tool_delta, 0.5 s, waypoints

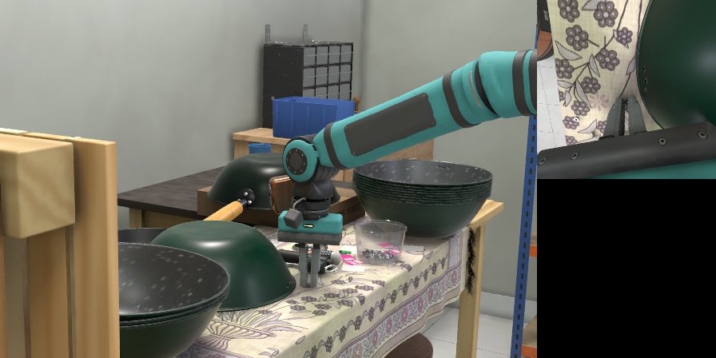R 82 477 1464, 0 100 0, -98 0 19, 7. Camera 492, 0 20 98, 100 -2 0

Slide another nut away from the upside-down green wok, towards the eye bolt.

R466481493500500500499
